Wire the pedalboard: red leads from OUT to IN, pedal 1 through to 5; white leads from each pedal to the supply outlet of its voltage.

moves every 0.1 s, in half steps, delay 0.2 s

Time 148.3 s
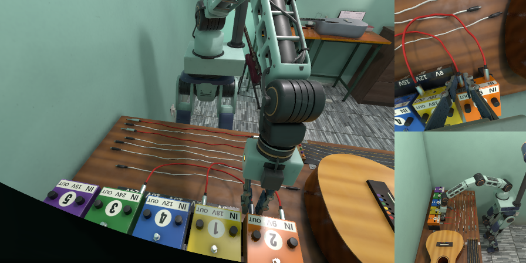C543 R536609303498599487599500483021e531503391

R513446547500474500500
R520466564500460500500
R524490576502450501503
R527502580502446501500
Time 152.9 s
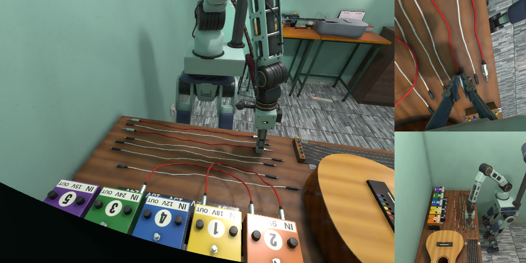C543 R561626369514599496524500597012e526480407

R485442478501556498500
R479446474501554498500
R469452470502554501500
R456458461502556501500
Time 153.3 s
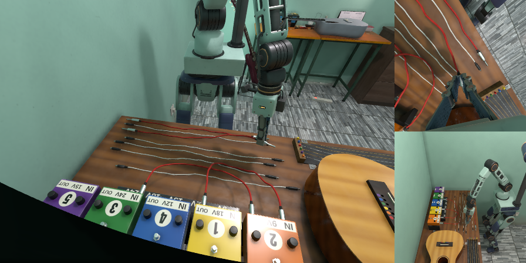C543 R558612365512599492559500581012e528471417

R438466452500554500500
R417480443500550500500
R405492437499542502500
R397498435499540502500
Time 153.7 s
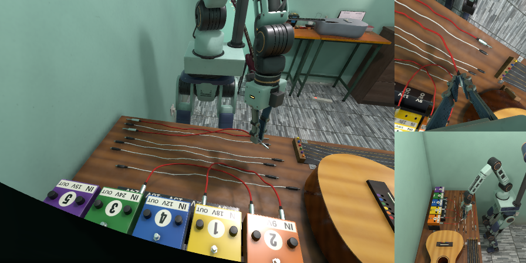C543 R548603357507599488587499550012e528468422

R394500435500540500500
R394500435500540500500
R399502436497538501500
R399502436497538501500
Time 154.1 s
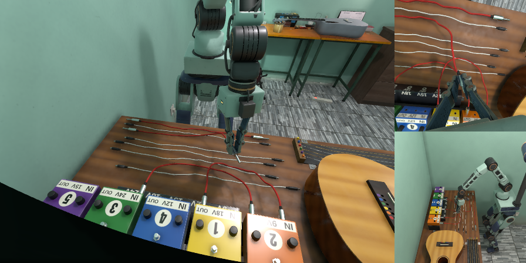C543 R526602343503599487598499520012e523472415

R404506439499536502500
R424522445499528502500
R451538454499518502500
R475534465
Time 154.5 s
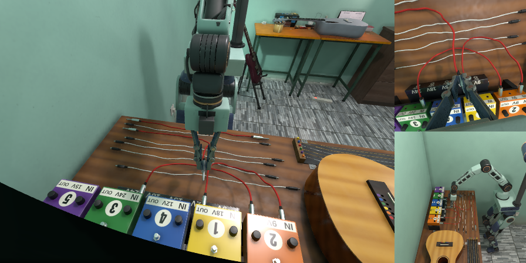C543 R504602329499599487600500491012e517479406

R491522477497502501500
R497510486
R499502490
hold
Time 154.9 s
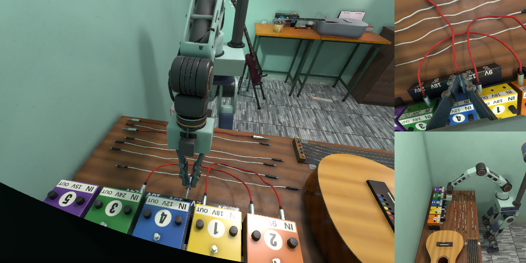C543 R497609321498599487598500483012e515488399

R500502500
hold
hold
hold
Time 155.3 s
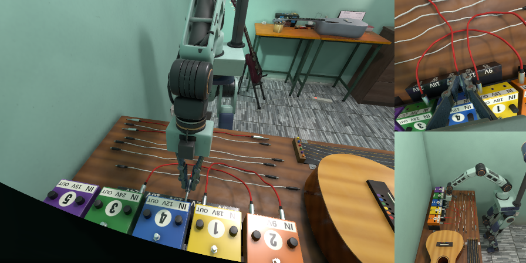C543 R497610319498599486598500483012e514489398

R498498492
R498498484
R496500481
R498500482
R496500481
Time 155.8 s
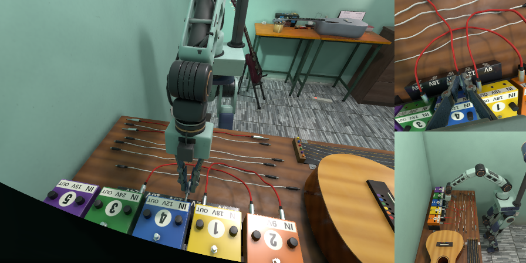C543 R497610317498599486598500483012e514490397

R495500478
R496500476
R496500473
R495500471
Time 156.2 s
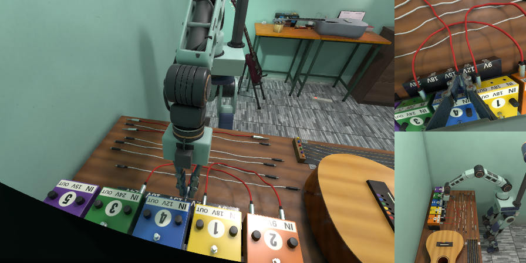C543 R496609313498599487599500483012e514493395

R494500465
R494500462
R494498465
hold
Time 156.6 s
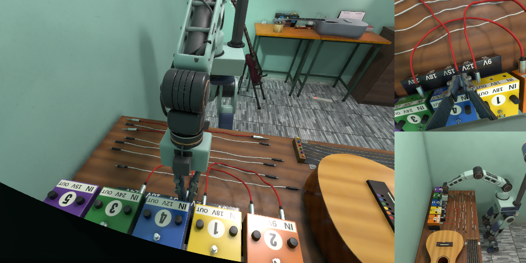C543 R496610310498599489599500483013e513497393

hold
R499500490
R501500503
R501500506494500501500
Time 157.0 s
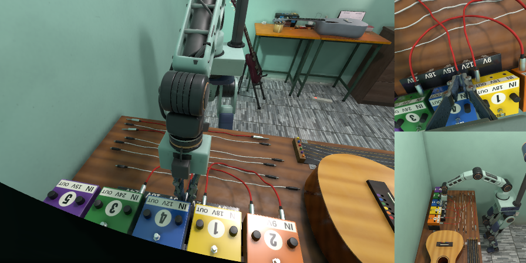C543 R495610309498599489598500483012e512499391

R499500504497500501510
R501500503500500500508
hold
hold
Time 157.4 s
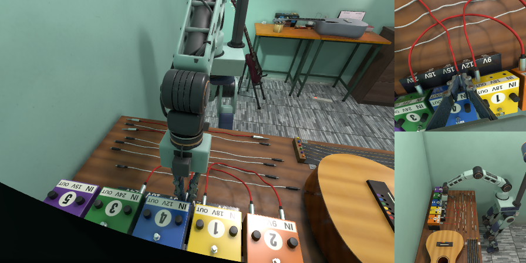C543 R495610309498599487598500483016e513496393

R499496502
R499476504
R498454511499502502500
R486442532500514500500e512454532
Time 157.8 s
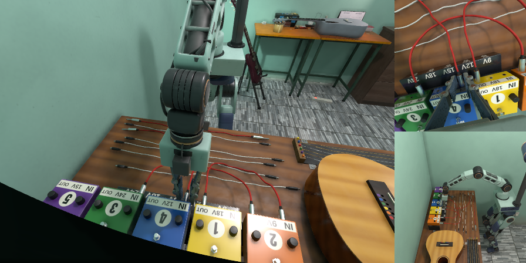C543 R495609310498599487598500483020e513496393

R468446556500528500500
R448470579500540500500
R433492595500552500503
R429504601501556498500
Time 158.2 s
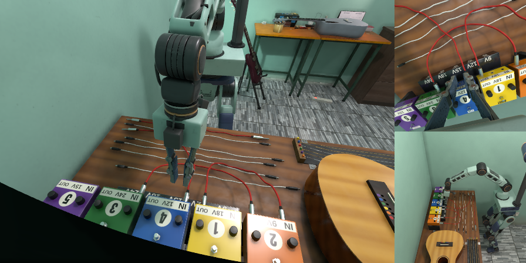C543 R490598318495599486595500468020e515486400

R428504603501556498500
R428502603502558501500
R429502601502556501500
R428504603503556499500
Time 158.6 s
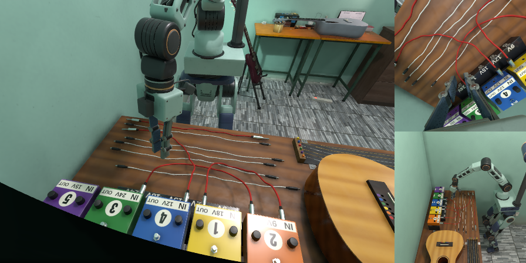C543 R475598341491599489573499432023e514476409

R428502603503556499500
R429502601502556501500
R428504603502558501500
R428506603502556501500
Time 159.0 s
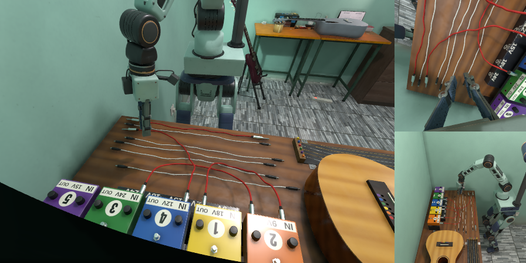C543 R459598363488599494538500408023e512471416

R431512598500554500503
R435534589500548500500
R444556571502538501500
R459574545502524501500
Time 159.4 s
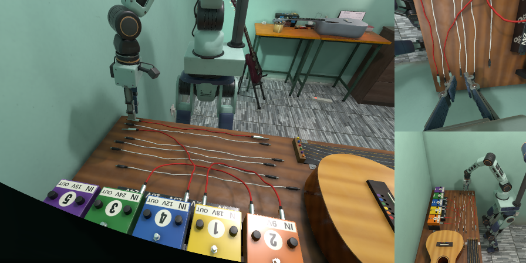C543 R443601386486599500496499400027e507469419

R475578524502512501500
R485564512
R493540503
R497520501
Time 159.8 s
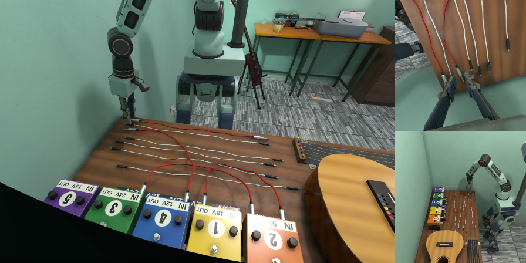C543 R435616395486599503480500402026e496476412

R498510499
R498504499
hold
hold
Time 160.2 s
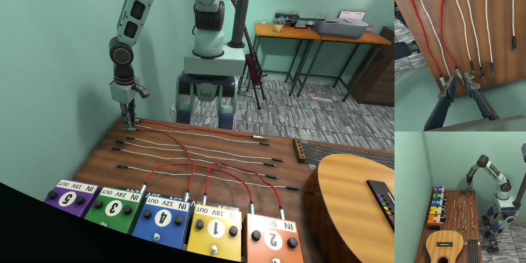C543 R435621395486599503480500402026e493480409

hold
R502510501500494500497
R502522504500486500496
R503532507500482500500
R503538507500480500500
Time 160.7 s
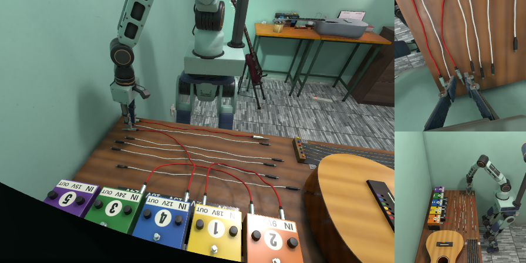C543 R435622395486599503484500401022e492480409

R502536504500486500500
R499528502498494499500
R498516499
R497508501500500500500
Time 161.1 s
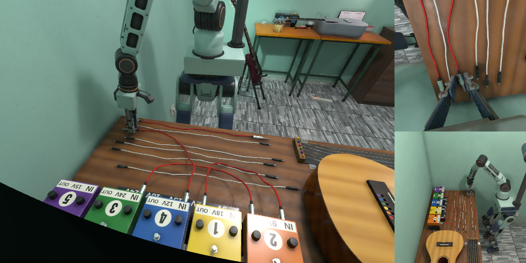C543 R435630396486599501495500400022e485483409

R497508501500500500478
hold
R498508499
hold
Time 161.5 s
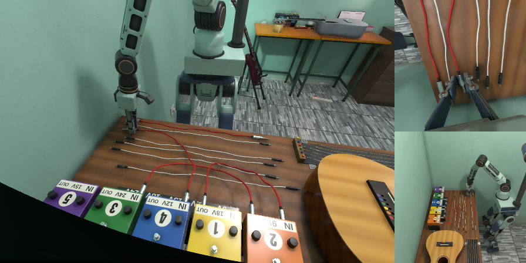C543 R435630396487599501495500400017e483484409

hold
hold
hold
hold
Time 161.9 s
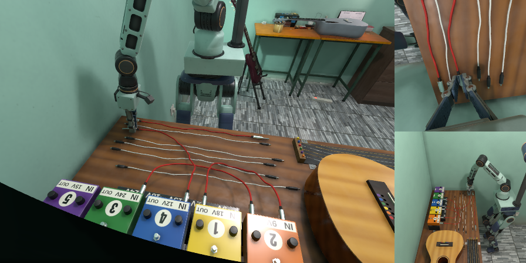C543 R435630397486599501496500400012e483484409

R503482492500494500500
R505458489500488500500e533472512
R506438487500472500500
R506430480500456500500
R504434476502450501500
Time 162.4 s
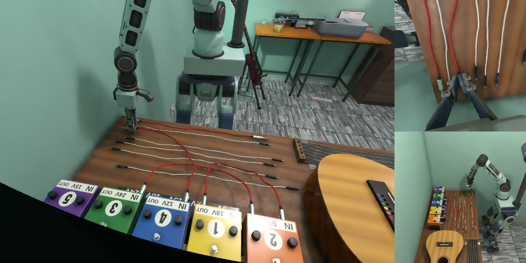C543 R435626395486599500500500400012e486481411

R504440472502446501500
R508444462500444500500
R509450453500446500500
R513458437500446500500
